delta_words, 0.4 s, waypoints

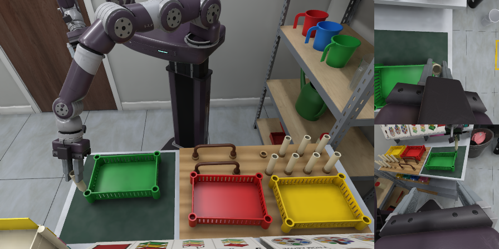R -406 479 866, 39 59 -71, -91 10 -41, 94. L -371 632 407, -8 87 -49, -99 -1 14, 23. Base. Camera 803, -2 71 71, 100 3 0

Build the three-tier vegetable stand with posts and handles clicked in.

R right 0 tipaway 0 L right 3 down 17 close 23 B500500500
